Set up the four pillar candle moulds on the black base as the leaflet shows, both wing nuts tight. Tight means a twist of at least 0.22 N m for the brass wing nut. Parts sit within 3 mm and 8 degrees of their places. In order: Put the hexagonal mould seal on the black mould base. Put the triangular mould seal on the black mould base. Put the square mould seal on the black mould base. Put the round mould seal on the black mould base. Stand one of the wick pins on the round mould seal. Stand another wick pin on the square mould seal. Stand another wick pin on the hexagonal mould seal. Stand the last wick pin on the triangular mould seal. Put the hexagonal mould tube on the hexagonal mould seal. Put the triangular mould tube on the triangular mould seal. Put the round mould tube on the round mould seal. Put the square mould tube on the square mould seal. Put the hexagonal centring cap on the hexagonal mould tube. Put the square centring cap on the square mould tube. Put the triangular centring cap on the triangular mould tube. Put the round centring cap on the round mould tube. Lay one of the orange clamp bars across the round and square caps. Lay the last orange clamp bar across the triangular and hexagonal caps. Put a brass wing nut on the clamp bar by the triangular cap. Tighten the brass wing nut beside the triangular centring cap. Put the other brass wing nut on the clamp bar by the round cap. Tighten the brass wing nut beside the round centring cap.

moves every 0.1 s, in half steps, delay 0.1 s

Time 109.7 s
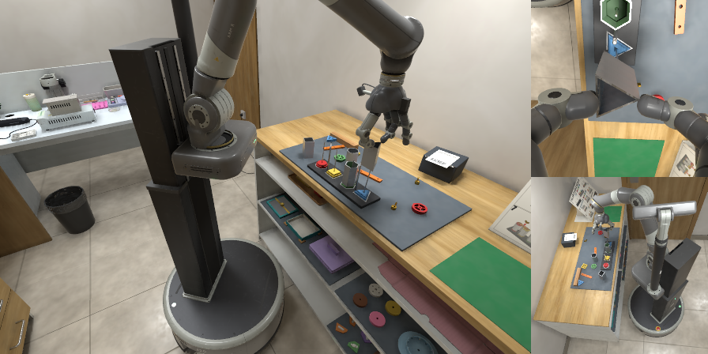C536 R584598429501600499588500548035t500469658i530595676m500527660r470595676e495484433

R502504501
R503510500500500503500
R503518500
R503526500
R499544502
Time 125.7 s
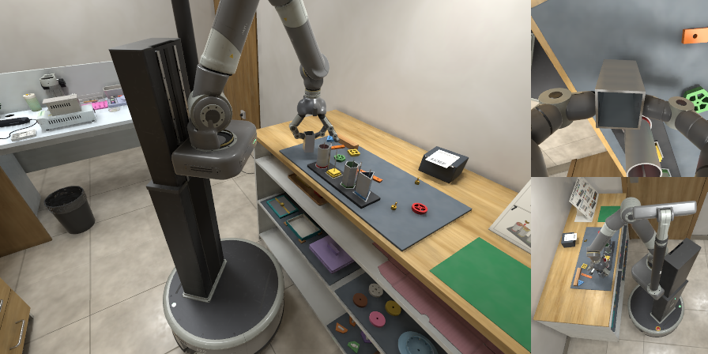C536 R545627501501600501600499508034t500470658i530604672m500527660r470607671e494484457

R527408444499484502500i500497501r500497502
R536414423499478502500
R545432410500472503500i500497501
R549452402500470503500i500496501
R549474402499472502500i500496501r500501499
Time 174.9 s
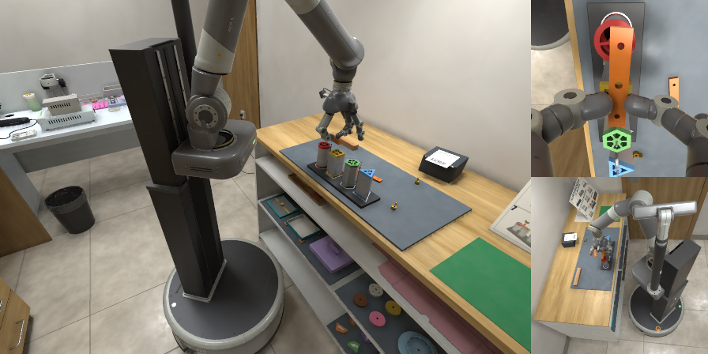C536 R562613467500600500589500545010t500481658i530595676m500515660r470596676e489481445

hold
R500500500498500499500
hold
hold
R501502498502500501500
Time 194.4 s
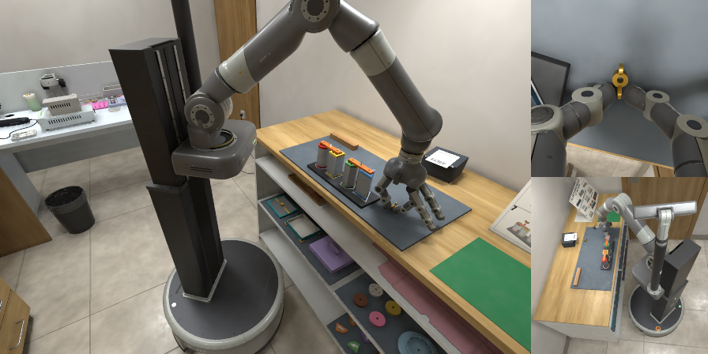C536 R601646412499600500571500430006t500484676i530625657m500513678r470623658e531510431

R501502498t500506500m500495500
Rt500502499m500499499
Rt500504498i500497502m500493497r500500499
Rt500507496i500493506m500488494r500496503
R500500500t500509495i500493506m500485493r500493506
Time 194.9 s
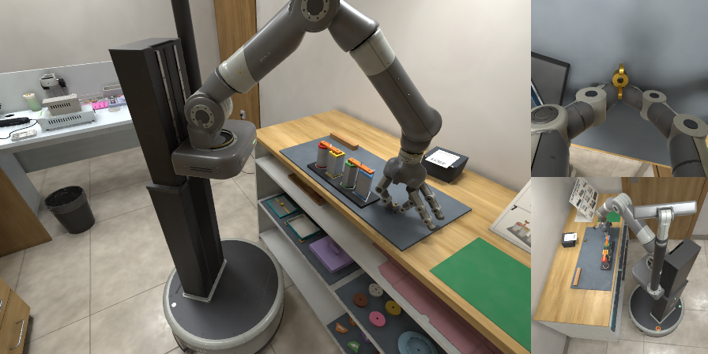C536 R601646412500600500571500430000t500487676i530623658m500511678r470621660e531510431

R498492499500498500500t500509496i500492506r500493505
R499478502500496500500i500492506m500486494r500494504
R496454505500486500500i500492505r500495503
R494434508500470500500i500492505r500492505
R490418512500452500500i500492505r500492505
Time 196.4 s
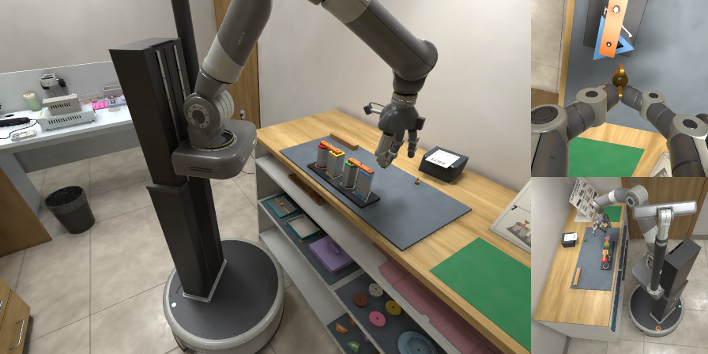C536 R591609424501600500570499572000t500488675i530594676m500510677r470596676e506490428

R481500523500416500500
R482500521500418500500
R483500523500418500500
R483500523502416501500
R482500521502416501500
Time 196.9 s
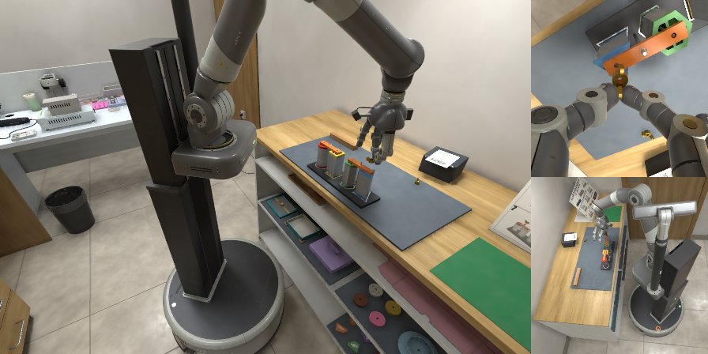C536 R586609430500600501496499600000t500488675i530594676m500510677r470596676e502488426

R481500523500418500500
R481500523500418500500
R482500521499418502500e492500485
R483500523502420501500
R485500518502430501500
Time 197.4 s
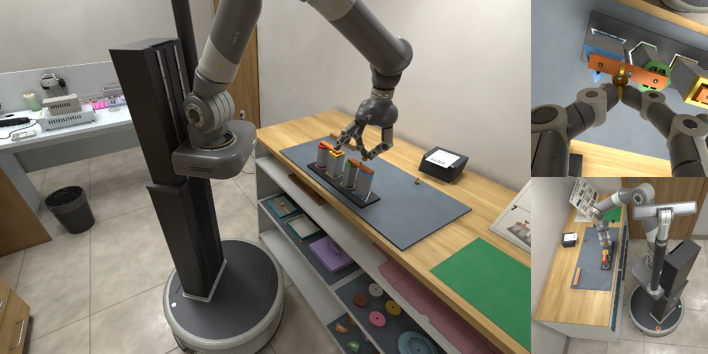C536 R581609436499600500425499566000t500488675i530594676m500510677r470596676e499488423

R487500515500442500500
R492504512500460500500
R496508507502478501500
R499506502502490501500
R498502499
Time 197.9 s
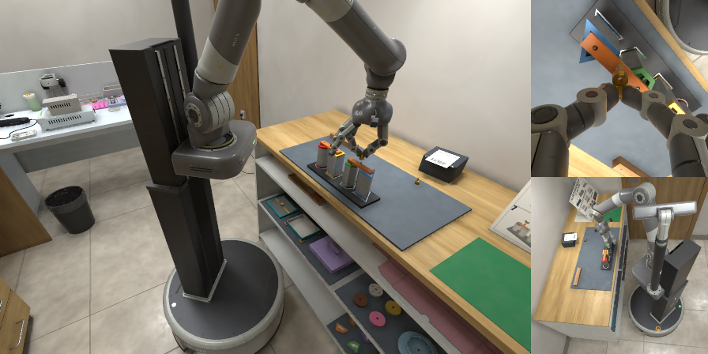C536 R578611440498600501405498530000t500488675i530594676m500510677r470596676e498488421

hold
hold
R504504501499500504500
R506508502499500507500
R506510502
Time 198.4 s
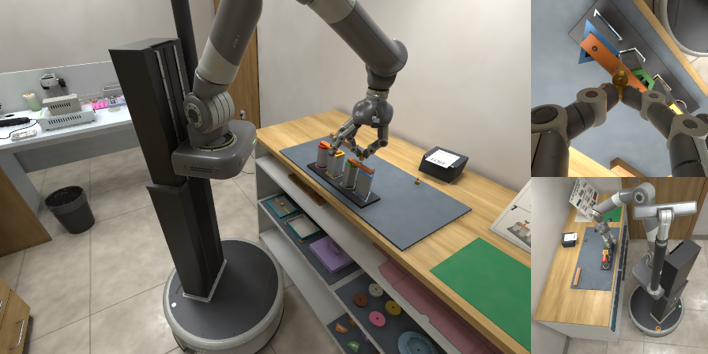C536 R579611440496600500405496530000t500488675i530594676m500510677r470596676e499488421

R502508501499500502500
R500506500
R500508500
R498508499
R498508499
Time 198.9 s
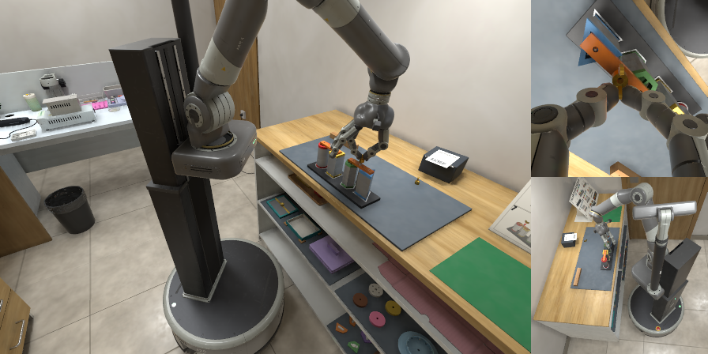C536 R579614440495600500405495530000t500488675i530594676m500510677r470596676e502490420

R498506499
R500506497
hold
hold
hold
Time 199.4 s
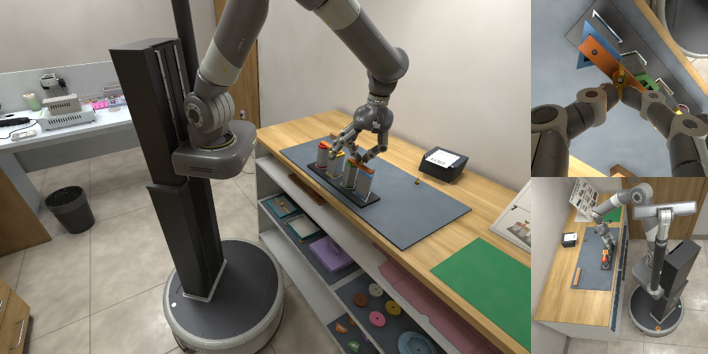C536 R579615440495600500405495530000t500488675i530594676m500510677r470596676e503491420

hold
R503500497500522500500
R507502495500548500500
R509500492500576500500
R509500489501598498500
R509502486500608497500
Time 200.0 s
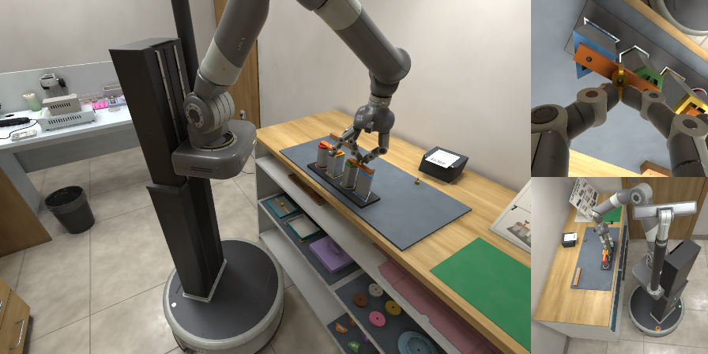C536 R580615439495600502420495560000t500488675i530594676m500510678r470596676e504491421

R506500484498612499500
R503500484500610500500
R500500484500606500500
R496500483498604499500
R494500485498606499500
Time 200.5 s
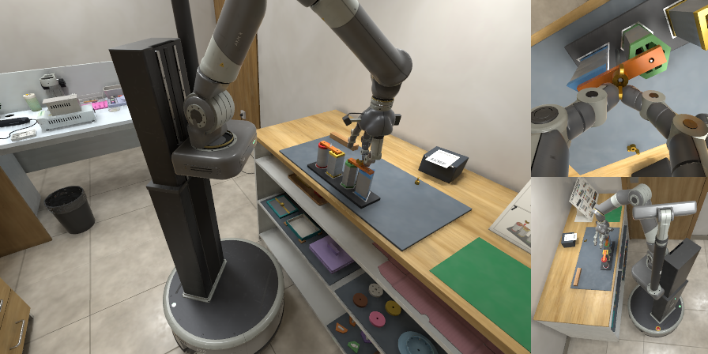C536 R581615435499600505511495599000t500488675i530594676m500510678r470596676e502489426

R492500488501604498500
R491500489501600498500
R489500491498598499500
R488502492498596499500
R488500495500594500500
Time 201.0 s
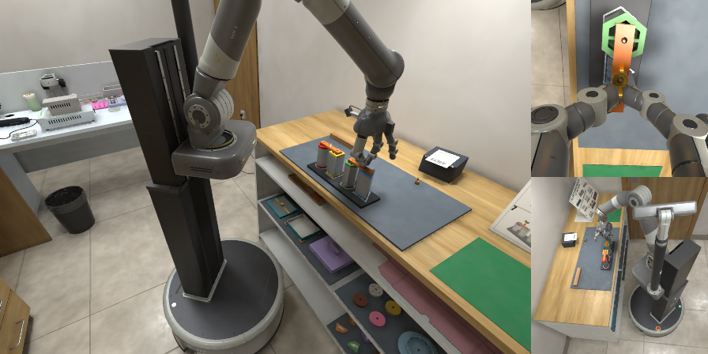C536 R579615433504600502589495545000t500488675i530594676m500510678r470596676e498486433

R486500498500592500500
R487502500500592500500
R487500502500592500500
R488500505500590500500
R489502507498590499500t500508497m500485493r500499501
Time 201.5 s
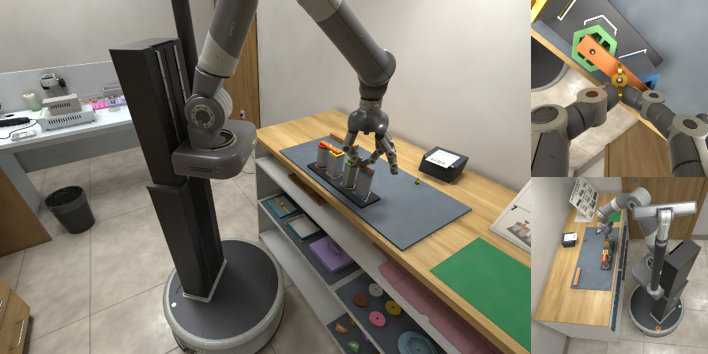C536 R576615433505600498590495458000t500488675i530594676m500510678r470596676e496484439

R491502508498590499500
R492500509500592500500
R495502512500592500500
R497502513500594500500
R500500513500596500500
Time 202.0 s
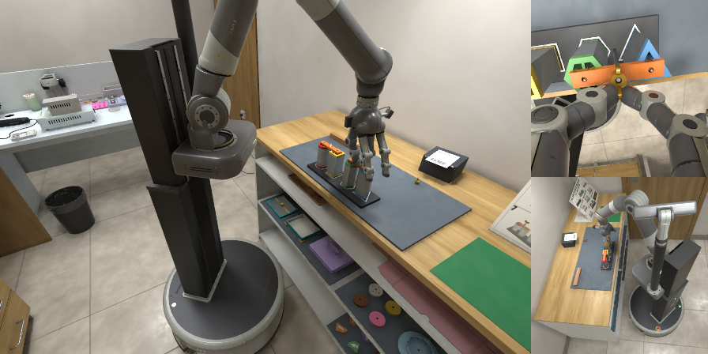C536 R574616435502600494524494403000t500488676i530594676m500510677r470595677e496484444

R504502514500598500500
R507502514500600497500
R508500512500602497500
R511500509500604500500
R515502507500606500500
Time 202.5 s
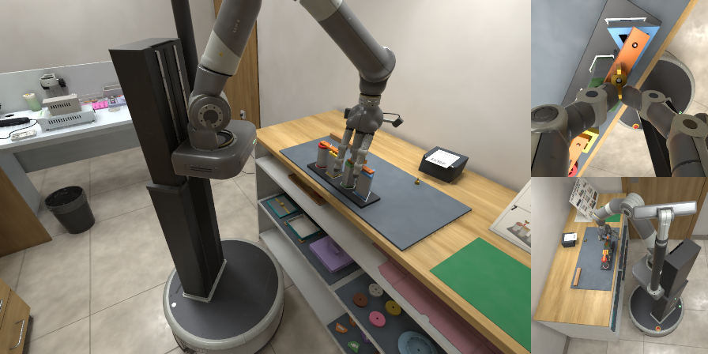C536 R575616438497600495434494425000t500488676i530594676m500510677r470595677e499486450

R515502504498608499500
R516500500500610497500
R514500499501594498500
R511500496500564500500
R507502495500544500500
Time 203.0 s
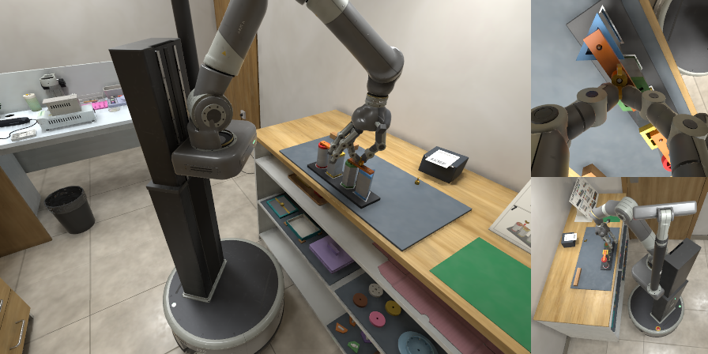C536 R578616440495600500401495516000t500488676i530594676m500510677r470595677e504489456

R505502497500540500500e506506515
R504502495498540499500e508514546
R504502495498540499500e512524576
R504502495500542500500e518538591
R505502494500542500500e519548592
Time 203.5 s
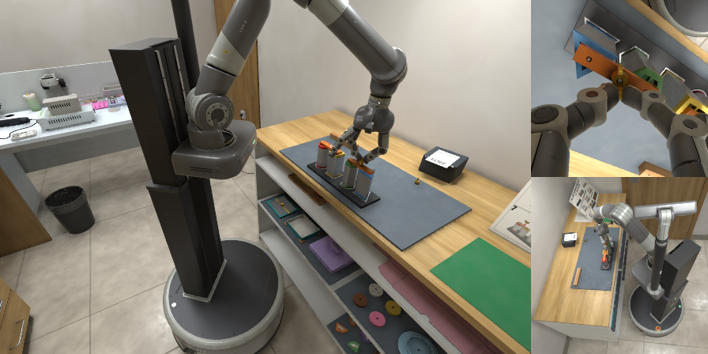C536 R580616439495600502417495555000t500488676i530594676m500510677r470595677e506492466

R504500495498526499500e512534560
R503500497498508499500
hold
hold
Rt500506497m500489495
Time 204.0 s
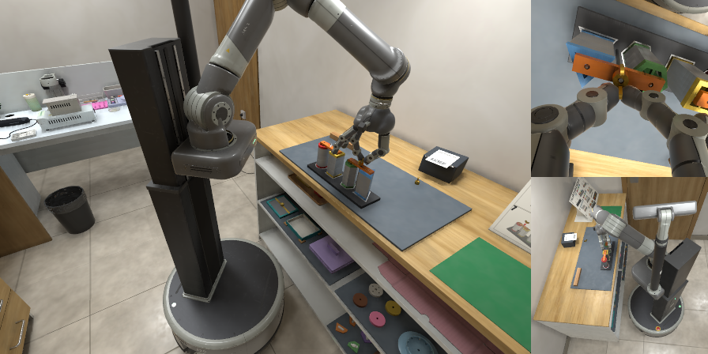C536 R581616438496600503430495571000t500488676i530594676m500510677r470595677e508499479

Rt500502499m500496498
Rt500499500m500501500
Rt500498500m500502500
Rt500496500m500502500
Rt500496500m500503500
hold
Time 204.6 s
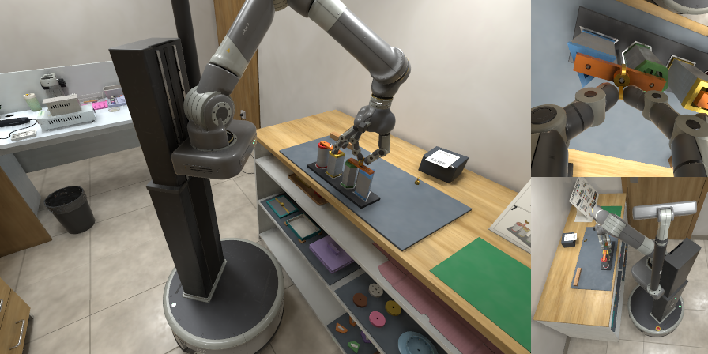C536 R581616438496600502430496571004t500486676i530594676m500513678r470595677e508499479

Rt500498500i500506497m500501500r500505497
R496498499500496500500t500498500i500518491r500516491
R486486491500476497500i500520489m500501500r500522486e485496511
R479474485497452495500i500517489r500518488e470490517
R483468489498426496500i500511491r500514490e468474489
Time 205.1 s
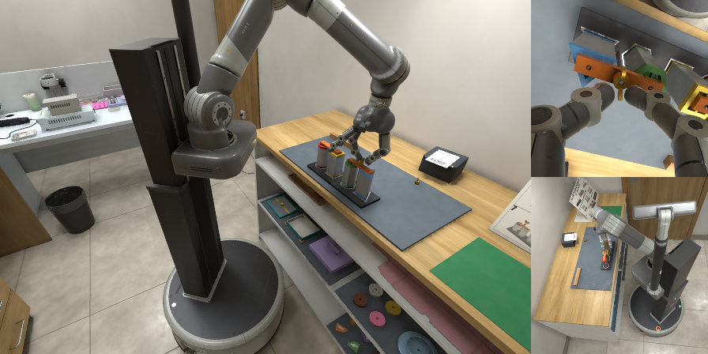C536 R580614437497600502424496565009t500483676i530610669m500515678r470609669e507498480

R494470495498402499500i500509492r500509493
R500484497499394502500i500506494
R500494500500394503500i500504496
R500498500502394501500r500504497
R501500498500394500500i500501500
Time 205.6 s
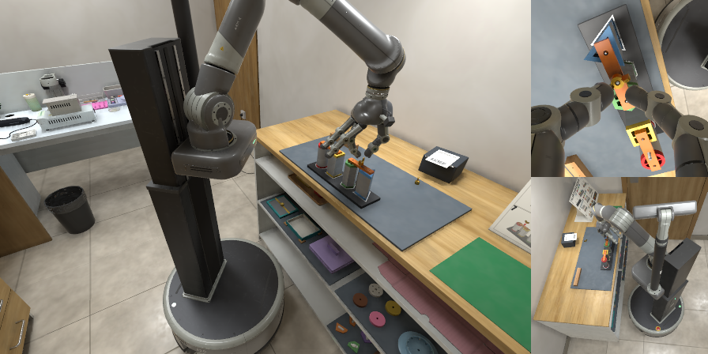C536 R577609436498600499402498481011t500482676i530623658m500516678r470621660e500491471

R501500498500394500500r500503497
R502500501500394500500r500501499
R500500500502394501500i500499500
R498498499502394501500
R500498500500396500500i500501499
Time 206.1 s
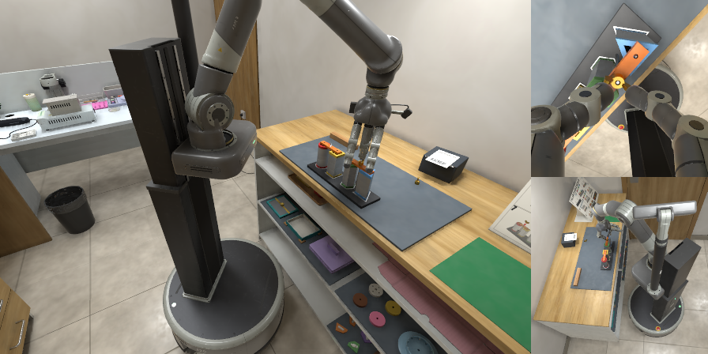C536 R578609436499600498467498406011t500482676i530624658m500516678r470625657e498487460

R502500501500398500500
R500500500499398502500
R500500500500400500500
R500500500502400501500
R500500500500398503500
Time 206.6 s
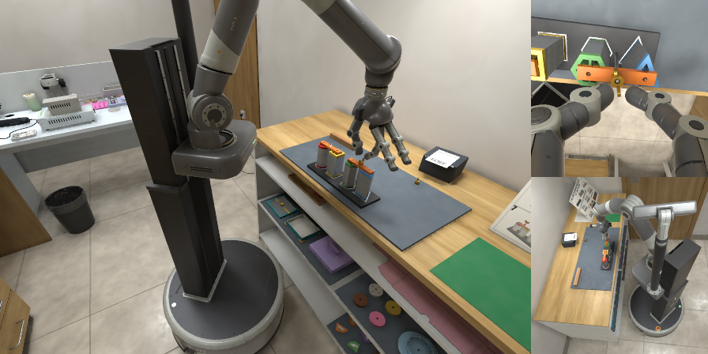C536 R578609436501600498562497421011t500482676i530625657m500516678r470625657e496485453

R501500498500400500500
R500498500500402500500
R499498502500404500500
R500500500502404501500
R500502500500404503500e502502491
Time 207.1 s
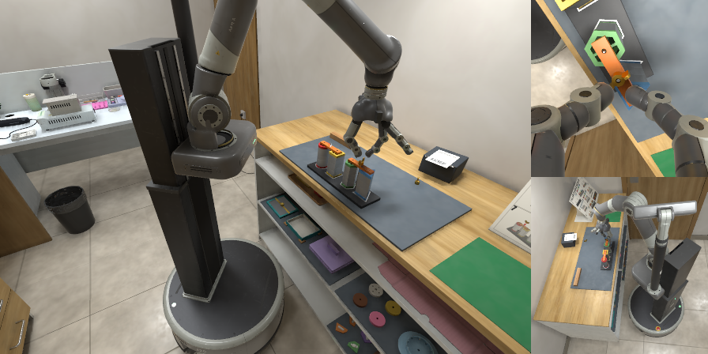C536 R578608436502600499600498507011t500482676i530625657m500516678r470625657e496484447

R500500500499404502500
R499500502500404500500
R498500499500404500500
R500500497500402500500
R500502500499404502500
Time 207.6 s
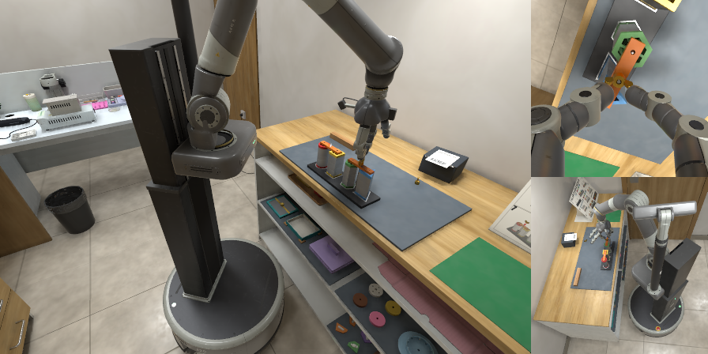C536 R578609436501600501553499585011t500482676i530625657m500516678r470625657e496484444

R502506501500404503500
R500514500502416501500
R500520500500432500500
R500520500500468500500
R500520500500512500500
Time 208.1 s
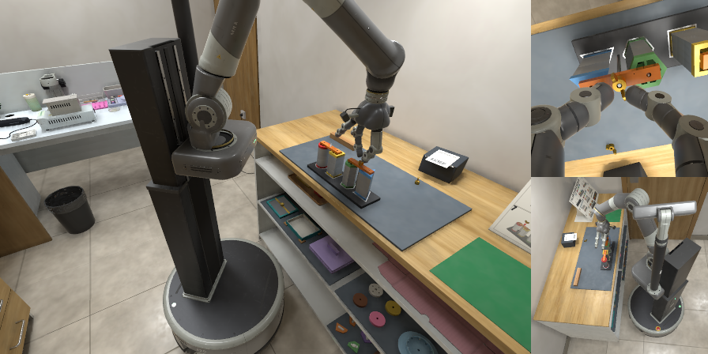C536 R578612436499600501472499596011t500482676i530625657m500516678r470625657e498485440

R500516500500552500500
R500506500500582500500
R500500500500598497500
R500500500500600497500e498498524
R498500499500598500500
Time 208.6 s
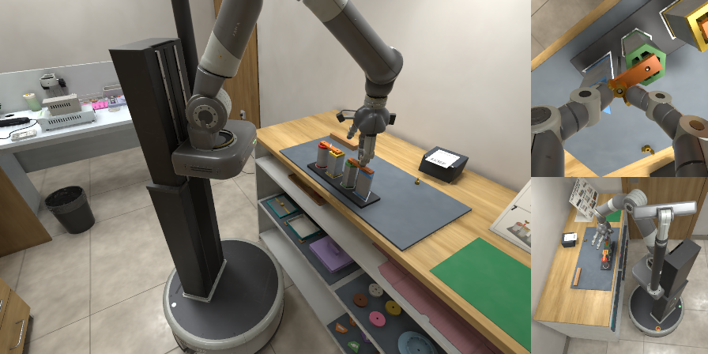C536 R578615436500600501525499597012t500482676i530625657m500517678r470625657e499486442

R500500500500598500500m500499500
R500500500500600500500
R500500500500600500500m500498500
R500500500498600499500
R500500500500598497500
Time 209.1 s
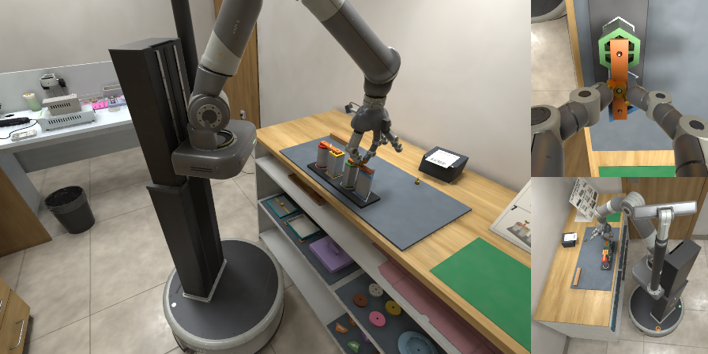C536 R578615436501600500594499535012t500481676i530625657m500517678r470625657e500486448

R500500500500598497500t500501500
R501500498500600500500
R501500498500602500500e505506531
R500500500500602500500
R500500500498602499500m500499499
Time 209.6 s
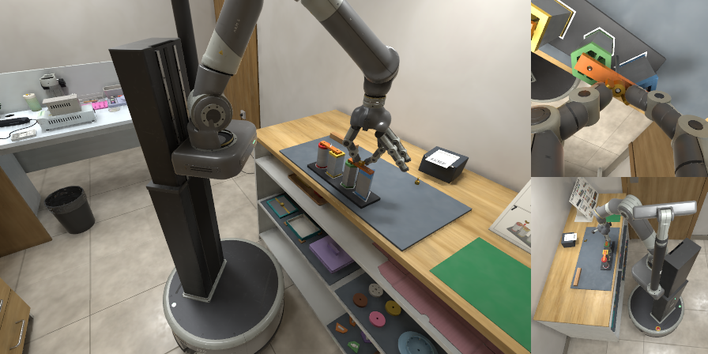C536 R578615436501600498581498442012t500481676i530625657m500516678r470625657e500487454

R498502499498606499500
R500502500501608498500t500503499
R500500500501608498500
R500500500498608499500
R500502500498608499500e510518547
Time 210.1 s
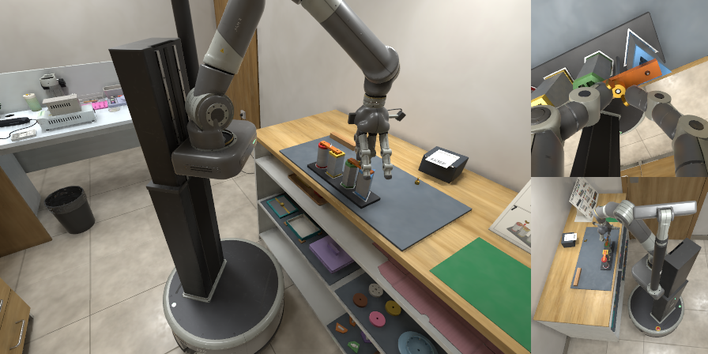C536 R578615436500600498492498400011t500481676i530625657m500516678r470625657e501489462

R500502497500608500500
R500500497500608500500t500503499
R500500497500608500500
R498502499500608500500m500500501
R498502499498608499500
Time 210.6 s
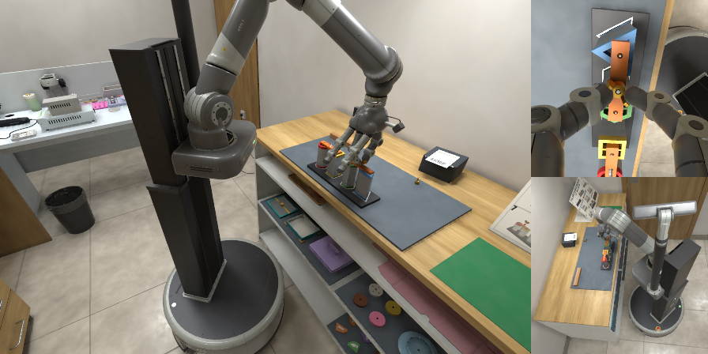C536 R578615436498600499409498458011t500481676i530625657m500515678r470625657e504494475

R498500499498608499500
R498500499500608500500
R498502499500596500500m500500499
R498502499500572500500e514540543
R498500499500544500500e511534533
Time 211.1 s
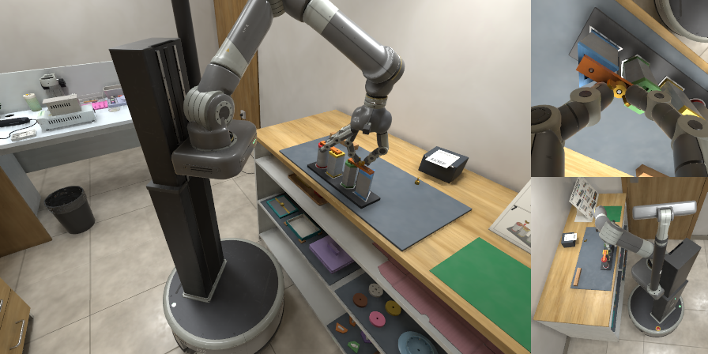C536 R578615436499600500417499556011t500482676i530625657m500516679r470625657e507504490

hold
R498502499502502501500
hold
R498500499
Rm500499500
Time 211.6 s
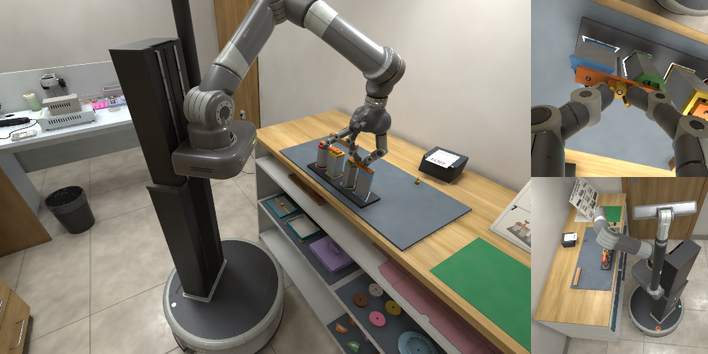C536 R578615436499600501430498571011t500483676i530625657m500517678r470625657e509508494

R497494500500488500500
R497486500500466500500t500501500
R498476499500438500500
R498470499500412500500
R500476500499396502500t500499500
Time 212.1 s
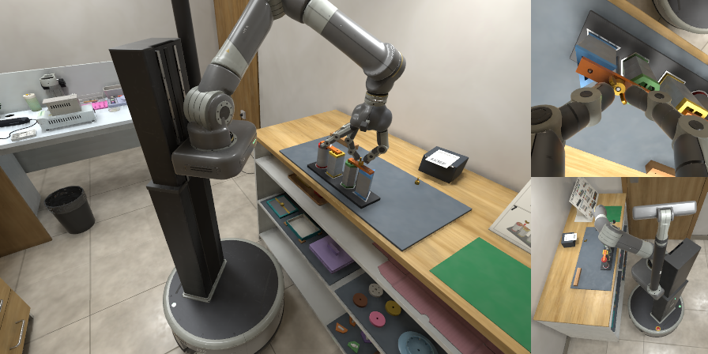C536 R577612436498600500413498550009t500483676i530625657m500516678r470625657e506503490

R501490498499388502500
R501498498502388501500
R500500500502388501500
R500498500500388500500
R500498500500386500500
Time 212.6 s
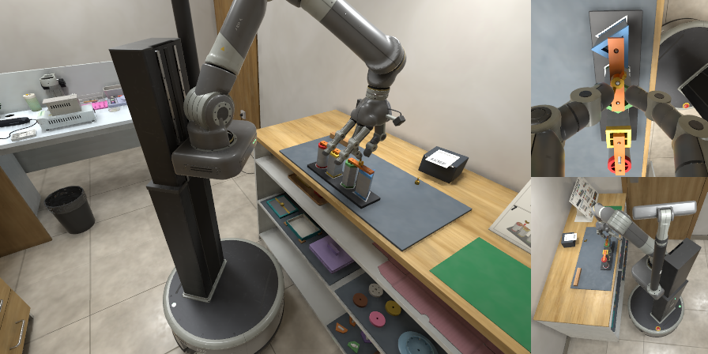C536 R578609436498600499415498448010t500482676i530625657m500516678r470625657e501492474

R500500500500388500500
R501500498500392500500
R500498500500394500500
R500498500500392503500
R500500500500394503500
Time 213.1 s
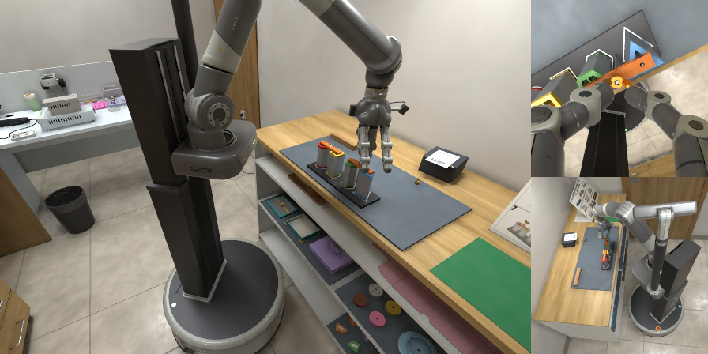C536 R578609436500600497506497400010t500482676i530625657m500516678r470625657e498487461

R502500501500396500500
R500500500500398500500
R500500500502400501500
R500500500502400501500
R500500500500402500500e496498486
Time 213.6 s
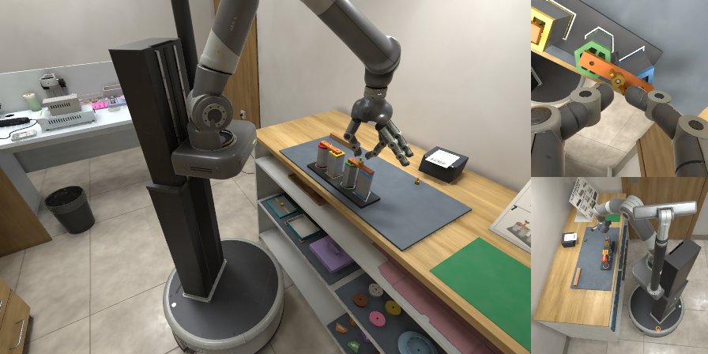C536 R578609436501600498588498452010t500482676i530625657m500516678r470625657e497485453

R499500502500402500500
R499500502500402503500
R500500497500402503500
R501498498500402500500
R500498500500402500500
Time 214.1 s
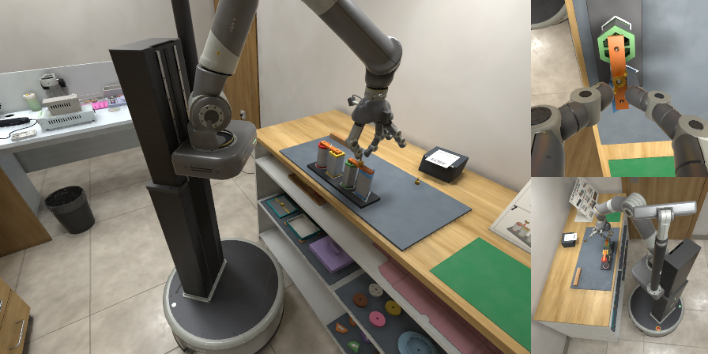C536 R578609436501600500589499545010t500482676i530625657m500516678r470625657e496485449

R499500502500402500500
R500500500500402500500
R498500499499402502500
R500500500500402503500
R500500500502402501500
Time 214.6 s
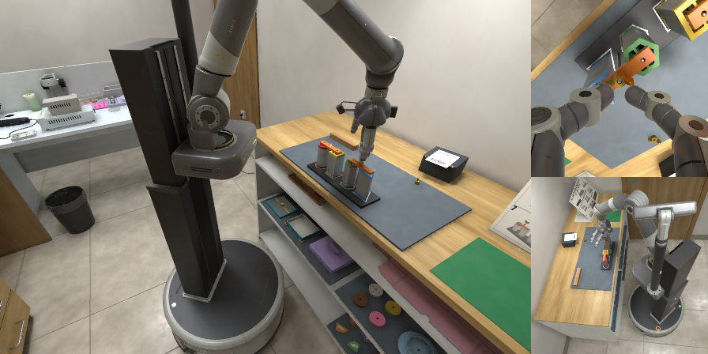C536 R578609436500600501514499599010t500482676i530625657m500516678r470625657e496484444

R500502500500402500500e504500493
R498504499500400500500
R500510500499402502500
R500516500500418500500
R500520500500444500500
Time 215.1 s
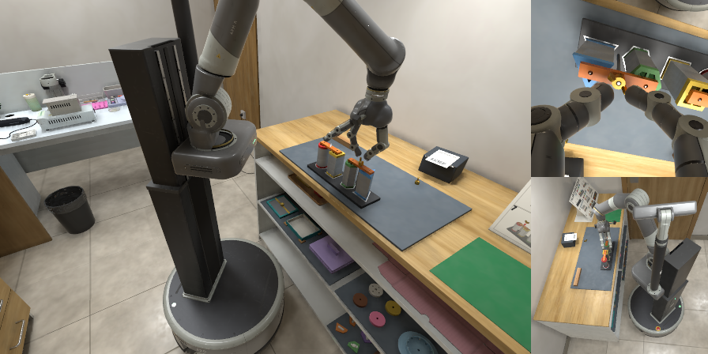C536 R578610436499600500427499568010t500482676i530625657m500516678r470625657e497485441

R498522499500488500500
R500520500500528500500
R502510501500566500500
R500502500500592500500
R500500500501602498500
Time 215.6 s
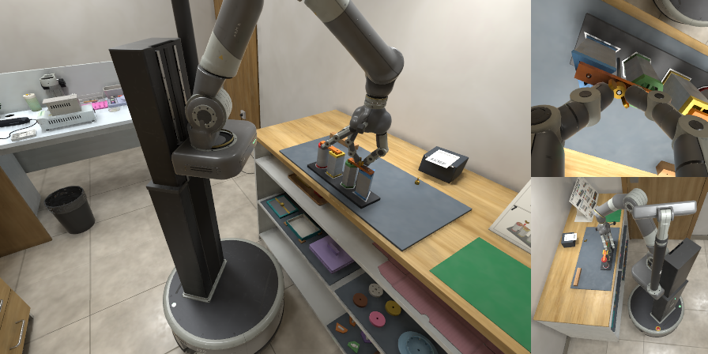C536 R578615436498600500428499570011t500482676i530625657m500516678r470625657e500486440

R500500500500602497500e496500523
R500500500500602500500
R500500500500602500500
R500500500500602500500
R500500500498602499500
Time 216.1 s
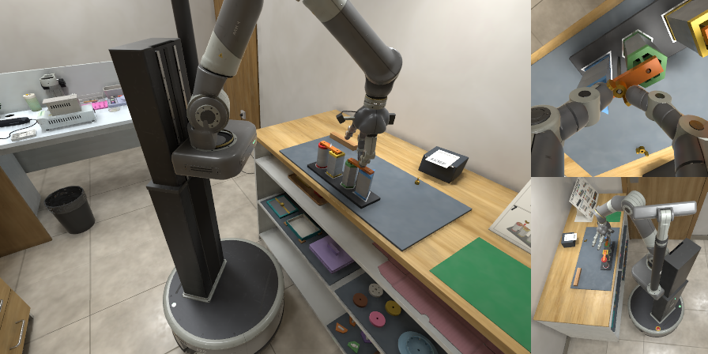C536 R578615436500600501519499598012t500481676i530625657m500516678r470625657e500486445

R500500500498602499500t500501500
R500500500501602498500
R501500498501602498500e501502527
R501500498500602500500
R500500500500602500500
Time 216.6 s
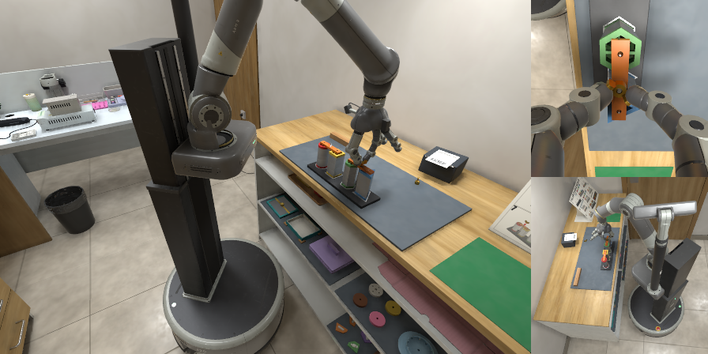C536 R578615436502600500593498537012t500481676i530625657m500517678r470625657e500486451

R500500500498602499500t500502500
R500500500498602499500
R500502500501604498500
R500502497501606498500t500502499
R500500497498608499500e508512541
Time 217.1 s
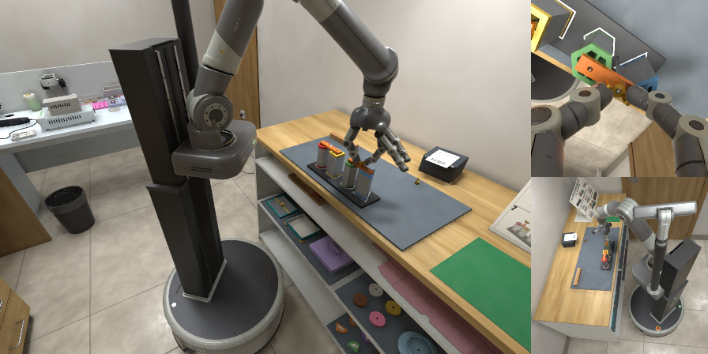C536 R578615436501600499581498442012t500481677i530625657m500517678r470625657e500487458

R500500500498608499500m500498500
R500502500500606500500t500503499
R501500498500606500500t500503499
R501500498498606499500
R500502500498606499500m500500499e510526553
